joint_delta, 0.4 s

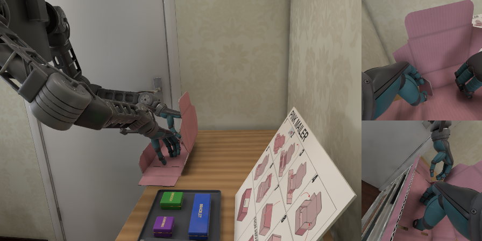R joints 47 22 -93 88 17 -39 24, 467 44 839, 27 -11 -96, 45 90 2, 50, tips 15 14 125, 21 80 125, 4 79 125, -13 81 121. L joints -4 26 -16 95 45 -27 1, 525 186 874, 22 -42 -88, -95 11 -30, 24, tips 16 -34 121, 20 -70 124, 4 -76 124, -12 -78 122. Torso joints 658. Base. Camera 535 -976 1283, -1 96 -28, 100 -1 -7

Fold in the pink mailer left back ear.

R495493496484497505499504t500503499i503515500m500500500r500500500 L460323564473279585510523t499517503i502489502m500499501r500500500 B500500500
